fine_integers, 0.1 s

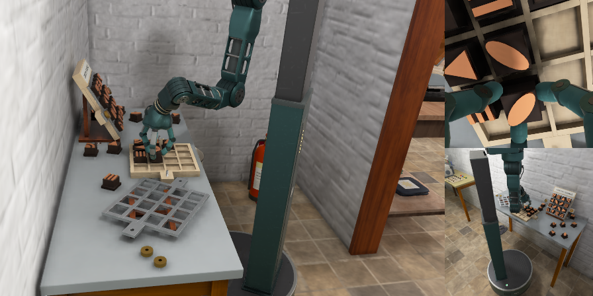R 266 282 53, 4 3 -100, -97 25 -3, 38, tips 0 -28 152, 23 14 152, -24 14 152. Base. Camera -287 1399 637, 25 -88 -41, -94 -32 9
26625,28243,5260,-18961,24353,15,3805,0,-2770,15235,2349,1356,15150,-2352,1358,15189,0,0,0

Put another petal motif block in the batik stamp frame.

26662,28054,5301,-19152,24329,-1070,2290,0,-1812,14901,1484,577,14755,-1595,946,14867,3,0,-7
